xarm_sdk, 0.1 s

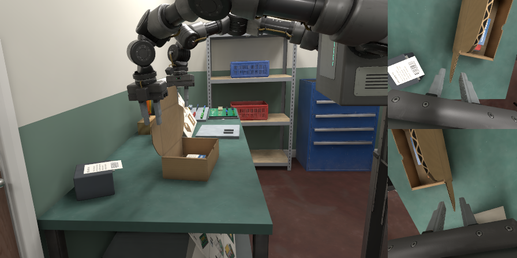R 655 -160 213, -4 14 -99, 100 1 -4, 30. L 658 157 213, -4 -14 -99, -100 4 4, 30. Base. Camera 329 951 396, 24 -94 -24, -97 -23 -4
right.set_servo_cartesian([655.3, -159.8, 213.3, -177.7, -8.2, 90.1])
right.set_gripper_position(230)
left.set_servo_cartesian([658.3, 157.1, 213.4, 177.9, -8.1, -91.9])
left.set_gripper_position(233)
base.move(0.0, 0.0, 0.0)

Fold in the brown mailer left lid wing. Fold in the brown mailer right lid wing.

right.set_servo_cartesian([654.3, -158.0, 195.0, -177.8, -8.2, 90.1])
left.set_servo_cartesian([657.1, 154.5, 195.1, 177.8, -8.0, -91.4])
base.move(-0.1, 0.0, 0.0)
